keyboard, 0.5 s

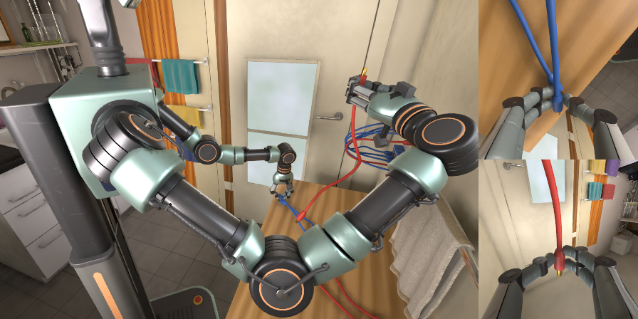R 271 133 542, -13 -14 98, -99 0 -13, 9, tips 0 -12 143, 12 14 146, -12 15 146. L 179 709 865, 0 100 7, -99 1 -16, 9, tips 0 13 145, 12 -12 146, -12 -15 147. Base. Camera 1523, -1 51 86, 100 2 0

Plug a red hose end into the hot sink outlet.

R> x9 L> a1 f7 x9 thumb 0 -9 -9 index 0 8 -5 middle 0 7 -6
